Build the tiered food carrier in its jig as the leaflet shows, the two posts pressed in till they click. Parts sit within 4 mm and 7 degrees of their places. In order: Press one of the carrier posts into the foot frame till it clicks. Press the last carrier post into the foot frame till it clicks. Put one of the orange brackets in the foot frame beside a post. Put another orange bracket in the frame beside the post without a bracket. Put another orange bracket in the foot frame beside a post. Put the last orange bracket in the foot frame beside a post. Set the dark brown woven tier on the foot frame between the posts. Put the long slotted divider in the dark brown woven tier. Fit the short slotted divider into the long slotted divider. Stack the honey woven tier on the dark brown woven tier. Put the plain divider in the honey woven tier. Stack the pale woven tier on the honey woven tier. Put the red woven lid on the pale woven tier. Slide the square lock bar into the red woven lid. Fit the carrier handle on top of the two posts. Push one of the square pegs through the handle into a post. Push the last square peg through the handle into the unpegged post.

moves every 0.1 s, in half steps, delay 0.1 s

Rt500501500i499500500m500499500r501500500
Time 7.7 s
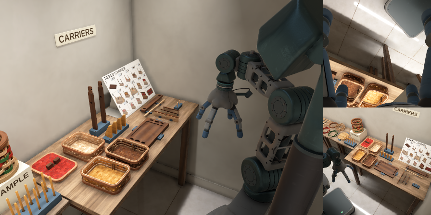C529 R557633454500600500432500427161t500407658i593500658m500593658r407500658e586576392

Rt500512500i488500500m500488500r512500500
R500498500
Rt500511499i489500499m500489499r511500499
Rt500510499i490500499m500490499r510500499
Rt500511500i489500500m500489500r511500500
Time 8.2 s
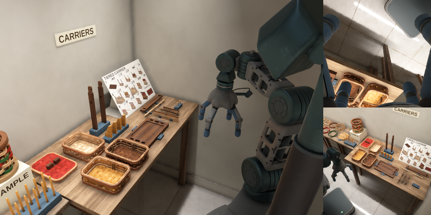C529 R557632454500600500432500427144t500419658i582500658m500582658r418500658e587576392

Rt500513500i488500500m500488500r512500500
Rt500513500i488500500m500488500r512500500
Rt500512500i488500500m500488500r512500500
Rt500512500i488500500m500488500r512500500
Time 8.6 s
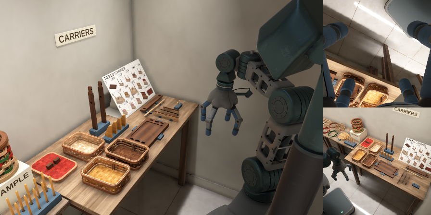C529 R557632454500600500432500427116t500434657i569500658m500569658r431500658e587576392

R500498500t500512500i488500500m500488500r512500500
R500490500t500512500i488500500m500488500r512500500e507488505
R500478500t500512500i488500500m500488500r512500500e505476504
R500472500t500512500i488500500m500488500r512500500e502470501
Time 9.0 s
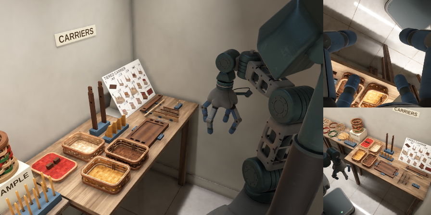C529 R557632454500600500432500427088t500448657i555500658m500555658r445500658e587576392

R498480499t500512500i488500500m500488500r512500500e500480500
Rt500512500i488500500m500488500r512500500
Rt500511500i487500500m500487500r513500500
Rt500505500i488500500m500488500r512500500
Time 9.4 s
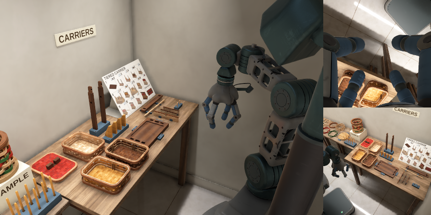C529 R557627454500600500432500427059t500463658i541500658m500541658r459500658e587571393

Rt500504500i494500500m500494500r506500500
Ri498500499m500498499r502500499
Rt500507498i492500497m500492497r508500497 B501500498
Rt500501500i498500500m500498500r502500500 B505500494
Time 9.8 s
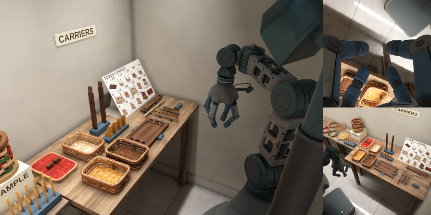C529 R557628454500600500432500427043t500470658i531500658m500531658r469500658e587571393

B510500486
R499500502t500497501 B515500478
B519499470
B524499464
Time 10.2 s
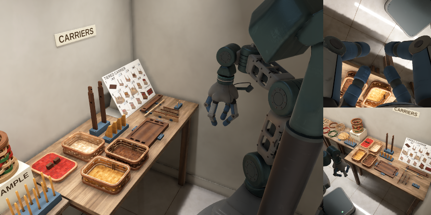C529 R558628457500600500429500429039t500471657i529500657m500529657r471500657e586571395

B529499458
B534499453
B538498446
R502500501 B541498440
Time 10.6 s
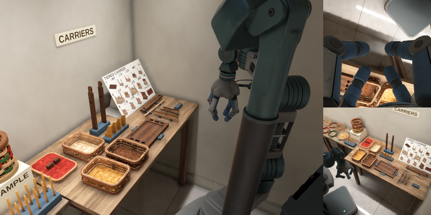C529 R562628467500600500421500439040t500471657i529500658m500529658r471500658e582571401

B544497436
B548497432
B551496428
B553496425
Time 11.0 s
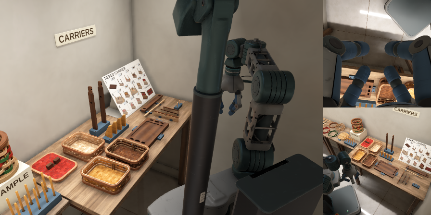C529 R571627480500600500410500455040t500471657i529500658m500529658r471500658e578571412

B555496422
B556496421
B557495418
B558495417
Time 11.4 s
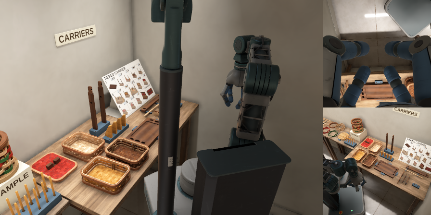C529 R584628494500600500402500478040t500471657i529500658m500529658r471500658e575571426

R503500499 B558495419
B557495420
B557495420
B556495422
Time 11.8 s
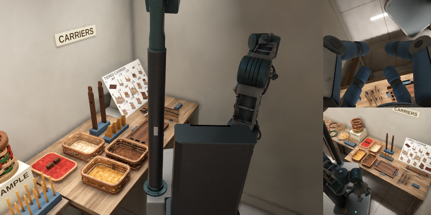C529 R603628505500600500400500504040t500471657i529500658m500529658r471500658e576571442

B554496424
R500500500 B552496427
B549496430
B546496434
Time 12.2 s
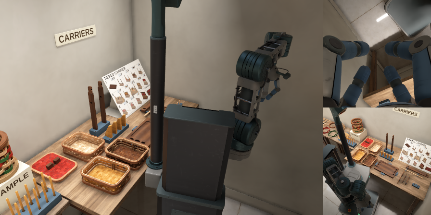C529 R621628511500600500404500527040t500471657i529500658m500529658r471500658e581571456

B543497440
B540497446
B536497450
B532498456
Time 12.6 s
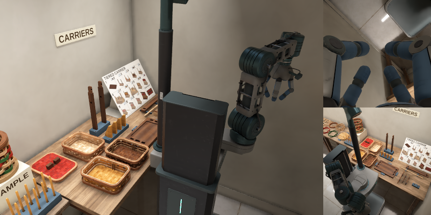C529 R637628513500600500411500545040t500471657i529500658m500529658r471500658e587571466

B527498464
R499500502 B523498471
B518499478
B513499486
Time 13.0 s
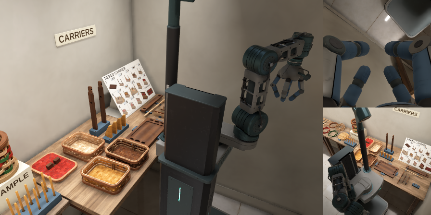C529 R648628511500600500417500556040t500471657i529500658m500529658r471500658e592571472

B507499491
R498498499
B500499500
B500499503
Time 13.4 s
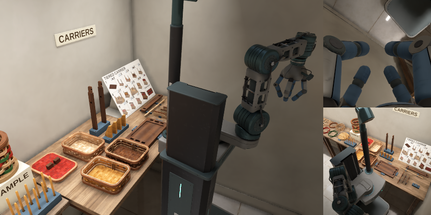C529 R651628512500600500419500559040t500471657i529500658m500529658r471500658e594571474

B500499508
B500499514
B500499519
B500499523
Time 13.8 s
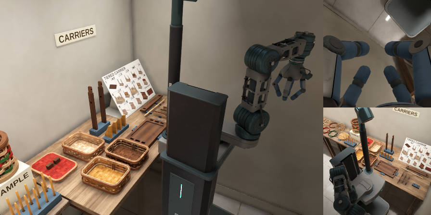C529 R650628515500600500418500557040t500471657i529500658m500529658r471500658e594571475

B500499527
B500499532
R499500502 B501499536
B501499540
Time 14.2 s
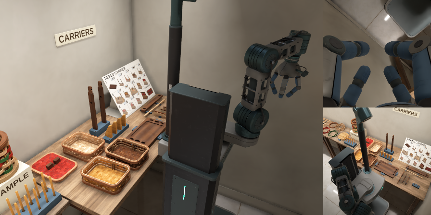C529 R648628522500600500413500550040t500471657i529500658m500529658r471500658e595571478

B501499544
B500499548
B500499550
B501499553
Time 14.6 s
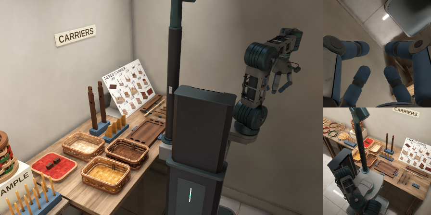C529 R642628534500600500407500538040t500471657i529500658m500529658r471500658e596571484

B501499557
B501499562
B501499565
B501499567
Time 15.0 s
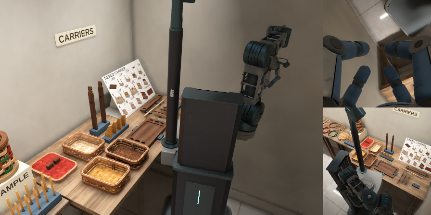C529 R633628549500600500402500521040t500471657i529500658m500529658r471500658e596571491

B501499570
B501499572
B501499574
B501499577
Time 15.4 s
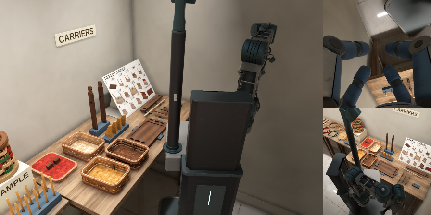C529 R619628563500600500400500500040t500471657i529500658m500529658r471500658e595571499

B501499579
R497500501 B501499581
B501499582
B502498584
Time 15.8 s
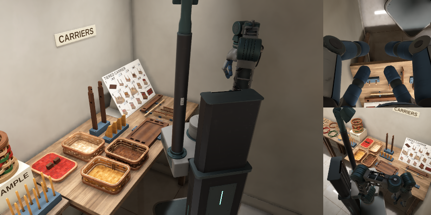C529 R599628576500600500403500477040t500471657i529500658m500529658r471500658e591571508

B502498585
B501498587
B501498588
B502498587
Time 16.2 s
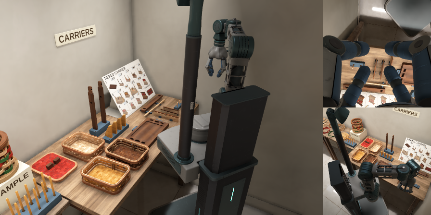C529 R575628585500600500412500453040t500471657i529500658m500529658r471500658e585571517

B502498587
B502498588
B502498587
B503498587
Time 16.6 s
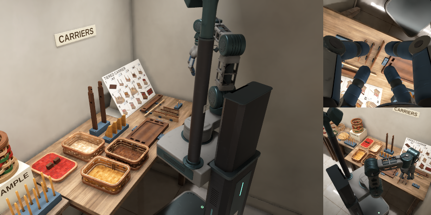C529 R549628586500600500428500431040t500471657i529500658m500529658r471500658e577571523

B503497587
B503497586
B502497585
B502497584
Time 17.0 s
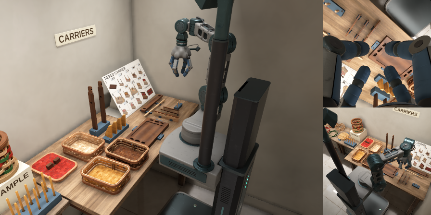C529 R524628581500600500448500415040t500471657i529500658m500529658r471500658e567571528

B502497582
B502497580
B502497579
B502497577
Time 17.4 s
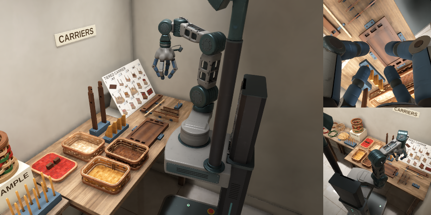C529 R502628571500600500471500404040t500471657i529500658m500529658r471500658e557571529

B501497575
B501496572
R502498501 B501496569
B501496566
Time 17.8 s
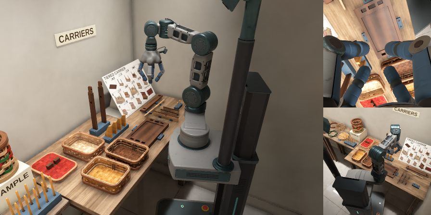C529 R485628557500600500493500400040t500471657i529500658m500529658r471500658e547571529

B501496564
B501496560
B500496557
B500496553
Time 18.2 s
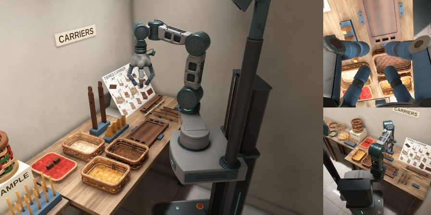C529 R473627542500600500512500401040t500471657i529500658m500529658r471500658e540571526

B500496549
B500496545
B500496543
B499496538
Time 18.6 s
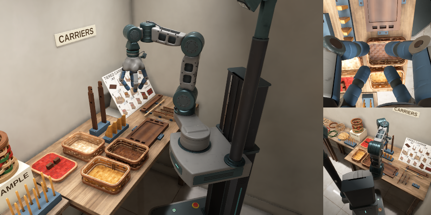C529 R466627529500600500528500404040t500471657i529500658m500529658r471500658e534571524

B499496534
R502500501 B500496529
B501496525
B501496523
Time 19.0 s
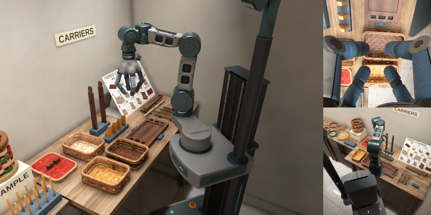C529 R462627519500600500538500407040t500471657i529500658m500529658r471500658e531571521

B500496519
R499500502 B500496513
B501496508
hold
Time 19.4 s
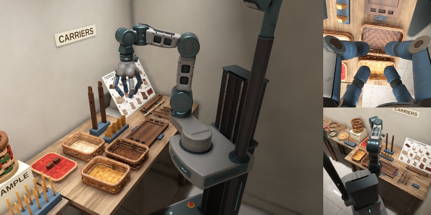C529 R461627514500600500543500410040t500471657i529500658m500529658r471500658e529571520

hold
hold
hold
hold
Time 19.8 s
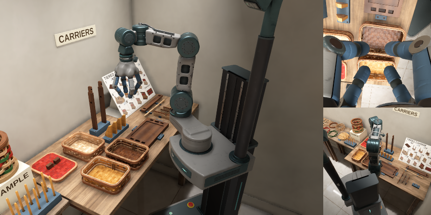C529 R461628513500600500544500410040t500471657i529500658m500529658r471500658e529571520

R497498503500506500500e505500509 B500500500
R493496506500512500500e509500515
R491494516500516500500e504500511
R484494521500520500500
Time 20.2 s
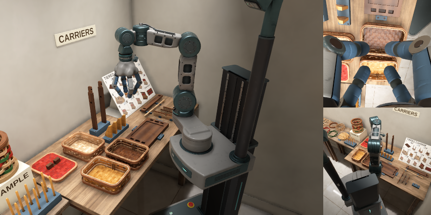C529 R460627514500600500539500408040t500471657i529500658m500529658r471500658e530571521

R477492527500530500500
R475488533499540502500
R471486536499548502500
R469486537500554500500
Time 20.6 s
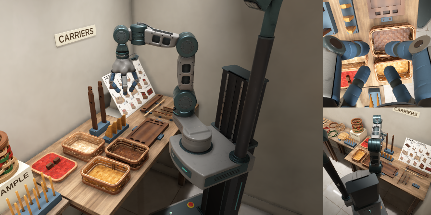C529 R455626521500600500515500401040t500471657i529500658m500529658r471500658e527571522

R464486539500560500500
R463486541500564500500
R462486542500566500500
R459486543500570500500
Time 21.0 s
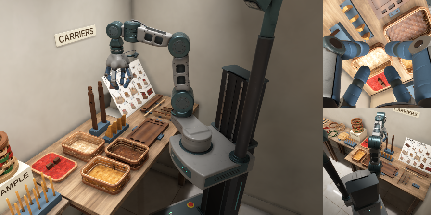C529 R448623529500600500471500404040t500471657i529500658m500529658r471500658e519572521

R457488544502572501500
R459490545502572501500
R459490545502574501500e448514514
R457490544500574500500e444516517
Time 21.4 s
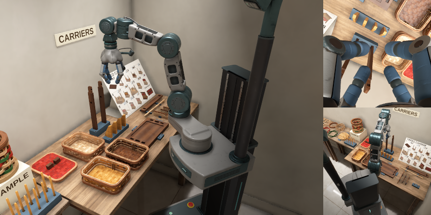C529 R439620538500600500426500433040t500471657i529500658m500529658r471500658e508573522

R457492544500572500500
R457494543500570500500
R458496541502568501500
R458498541502566501500
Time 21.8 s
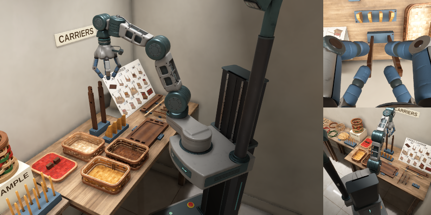C529 R430619548500600499402500479040t500471657i529500658m500529658r471500658e496577526

R462504538502562501500
R463508534502558501500
R466512533500550500500
R468518530500544500500
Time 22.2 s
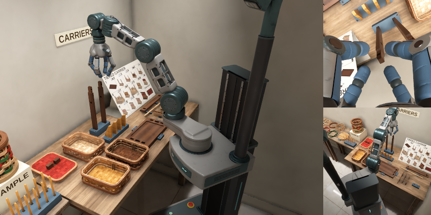C529 R422620556500600500403500524040t500471657i529500658m500529658r471500658e484581529

R472528525502534501500
R477536518502526501500
R486554511500514500500e505506509
R494570504e524498506
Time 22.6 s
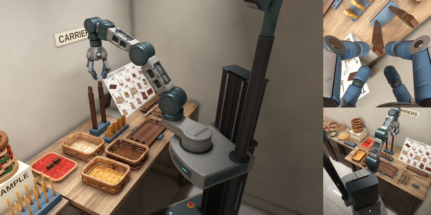C529 R416626561500600500411500546040t500471657i529500658m500529658r471500658e477586531

R502574501
R503564499
R500548500
R500532500
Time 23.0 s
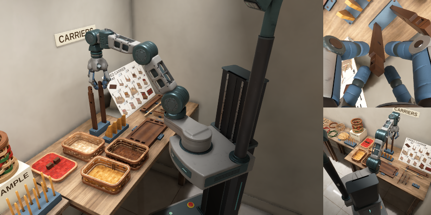C529 R416641561501600500411501546040t500471657i529500658m500529658r471500658e481585532

R500516500
hold
hold
hold
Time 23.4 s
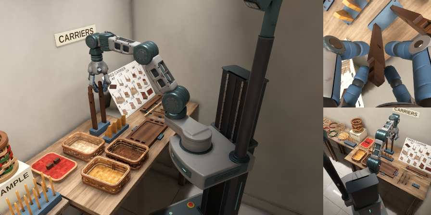C529 R416644561500600500411500546040t500471657i529500658m500529658r471500658e482585532

R503498499t500505500i495500500m500495500r505500500
R503498499501500503500
R502500501t500505500i495500500m500495500r505500500
Rt500505500i495500500m500495500r505500500
